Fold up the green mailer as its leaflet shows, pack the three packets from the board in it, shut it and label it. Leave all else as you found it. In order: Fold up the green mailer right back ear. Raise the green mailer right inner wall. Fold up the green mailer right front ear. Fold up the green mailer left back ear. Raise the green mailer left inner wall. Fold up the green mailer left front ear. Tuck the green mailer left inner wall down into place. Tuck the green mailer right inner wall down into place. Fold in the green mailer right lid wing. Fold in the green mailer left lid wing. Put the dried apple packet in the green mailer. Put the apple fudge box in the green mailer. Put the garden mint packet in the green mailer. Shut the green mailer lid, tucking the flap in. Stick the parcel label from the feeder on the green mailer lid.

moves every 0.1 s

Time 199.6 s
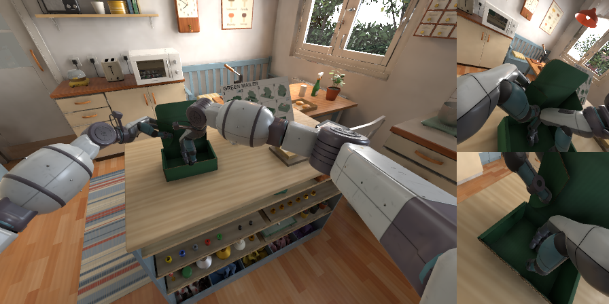C538 R459631399505594466445531577030t522532653i530584655m506582654e574574346 L437602415585547522525500403016t522462652i530427653m506424654e373593266 E481538

Lt500494499i500505499
hold
Rm499526507 Lm500501500
Lt500495499i500504499m500502500
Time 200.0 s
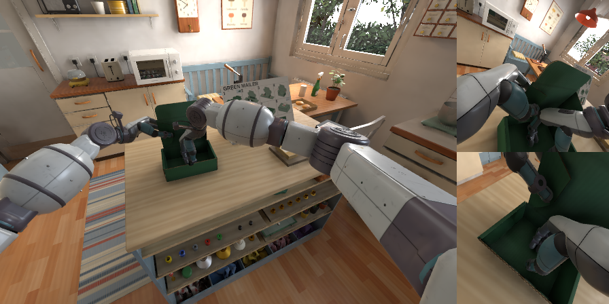C538 R459631399505594466445531577030t522532653i530584655m506582654e573574346 L437602415585548522526500403010t522458652i530429653m506426653e373593266 E481538

hold
Rm499526506 Lm500502500
Rm499527506 Lt500495499i499504499m500502500
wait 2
Lt501495499i500505499m500501500
Rm499527506 L498503503
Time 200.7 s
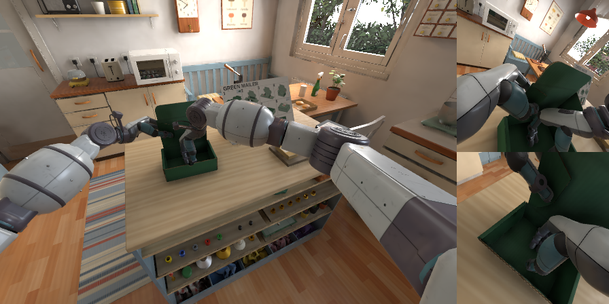C538 R459631399505594466445531577030t522532653i530584655m506582654e573574346 L437602415585547523526500403006t522457652i530431654m506430653e373593266 E481538

Lt501494499m500501500
Rm499528507 Lm500502500
Lt500493498i500505498
Rm499528506 Lt500492498i500506498m500502500
Lt500490497i500508498
Lt501487496i500510497m500503499
L498503502
Rm499529506 L498503501t500493498i499504498m500501499
L498503500t499500500i500499500m500499500
